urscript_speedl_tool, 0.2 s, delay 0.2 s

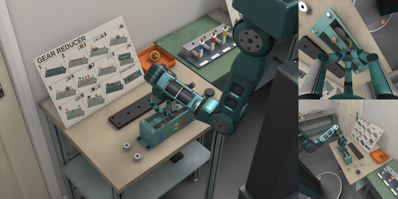R 49 1135 1081, 2 100 1, -48 1 -88, 15, tips 0 -15 151, 14 8 151, -13 8 151. Base. Camera 1243, -1 71 71, 100 1 0

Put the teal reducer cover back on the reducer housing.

speedl(in_tool([-0.001, -0.001, 0.011, 0.00, 0.00, 0.00]), a=5)
rq_move(255)
set_thumb([0.000, -0.026, 0.022])
set_index([0.030, 0.020, 0.035])
set_middle([-0.027, 0.019, 0.034])
set_base([0.000, 0.000, 0.00])
